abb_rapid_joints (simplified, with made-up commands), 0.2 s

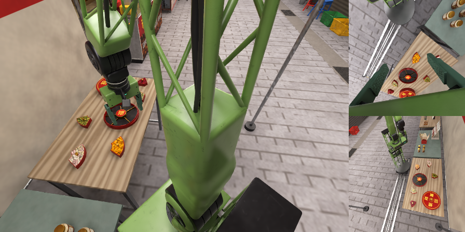R joints 3 2 146 0 31 0, 417 -19 1326, 3 0 -100, 5 100 0, 100. Torso joints 863. Base. Camera -4 140 1782, 48 -46 -75, -69 -72 0
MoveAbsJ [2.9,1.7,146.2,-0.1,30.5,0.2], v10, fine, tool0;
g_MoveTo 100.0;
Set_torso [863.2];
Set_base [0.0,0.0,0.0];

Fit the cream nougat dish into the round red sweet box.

MoveAbsJ [-1.1,5.8,145.8,0.9,24.3,-0.1], v300, fine, tool0;
g_MoveTo 65.0;
Set_base [0.0,-0.1,0.0];
